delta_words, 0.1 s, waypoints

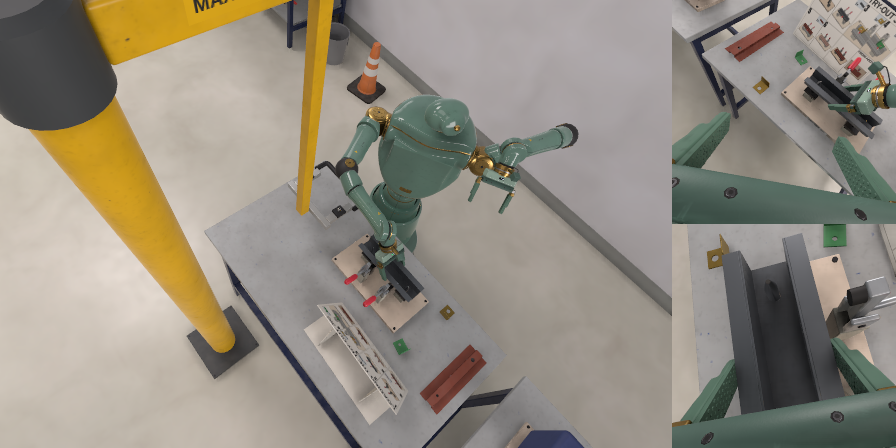R 406 1433 574, 34 85 -41, -77 0 -64, 94. L 695 1154 736, -26 73 -63, -94 -5 32, 110. Base. Camera 1566, 11 88 47, 99 -12 0

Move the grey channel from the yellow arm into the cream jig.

R down 20 away 1 tipright 1 close 10 L left 1 away 1 tipaway 0 B500500500
